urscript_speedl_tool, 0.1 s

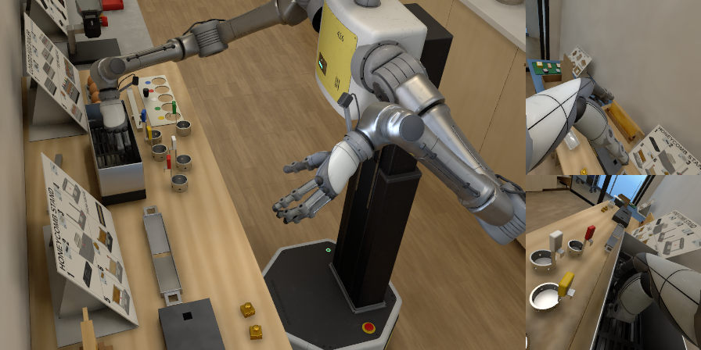R -365 1174 1491, 8 100 2, 24 0 -97, 36, tips 14 24 134, 26 76 135, 7 77 135, -11 43 67. L 87 773 873, -82 56 13, 12 -5 99, 104, tips 9 10 133, 25 -112 135, 6 -113 135, -11 -113 131. Base. Camera 1267, 4 65 76, 100 -6 0

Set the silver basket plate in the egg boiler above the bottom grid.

speedl(in_tool([0.016, -0.003, -0.159, 0.00, 0.00, 0.05]), a=5) # right
rq_move(161) # right
set_thumb([0.000, 0.000, 0.000]) # right
set_index([0.000, 0.000, 0.000]) # right
set_middle([0.000, 0.000, 0.000]) # right
set_ring([0.000, 0.000, 0.000]) # right
speedl(in_tool([0.000, 0.000, 0.000, 0.00, 0.00, 0.00]), a=5) # left
rq_move(0) # left
set_thumb([0.000, 0.000, 0.000]) # left
set_index([0.000, 0.000, 0.000]) # left
set_middle([0.000, 0.000, 0.000]) # left
set_ring([0.000, 0.000, 0.000]) # left
set_base([0.000, 0.000, 0.00])
